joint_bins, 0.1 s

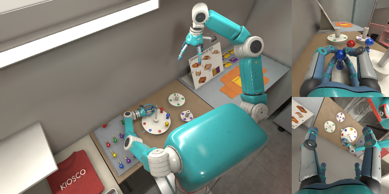R joints 138 42 -88 60 135 -115 -36, 402 -115 617, 0 0 -100, 0 100 0, 126, tips 0 -73 123, 72 0 123, 0 72 123, -72 0 123. L joints 41 17 -33 42 128 -73 28, 511 57 77, -3 -100 -9, -71 -5 71, 24, tips 0 18 123, 18 0 123, 0 -19 123, -19 0 122. Torso joints 502. Base. Camera -134 410 1163, 56 -26 -79, -45 -89 -3

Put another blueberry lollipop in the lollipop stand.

128 128 128 128 128 128 128 255 128 128 128 128 128 128 128 128 128 128 128 128 128 128 128 128 128 128 128 19 128 133 131 135 128 132 128 120 133 122 128 132 128 128 128 128
